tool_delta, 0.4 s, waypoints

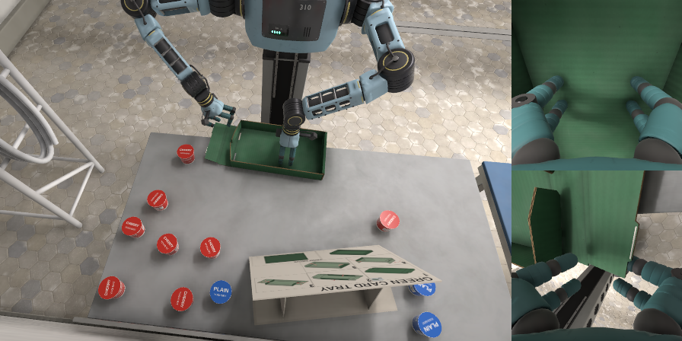R -118 939 740, 42 91 -7, -89 42 15, 40, tips 18 -28 112, 19 28 113, -19 28 113, -19 -28 113. L 123 933 608, 0 100 0, -16 0 -99, 84, tips 19 50 131, 19 -50 131, -19 -50 131, -19 50 131. Base. Camera 1799, 0 87 49, 100 -1 0

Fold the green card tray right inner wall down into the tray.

R516434466500500500500t500500499i500500501m500500499r500500500 L500500506500500500501t500500500i500500500m500500500r500500500 B500500500
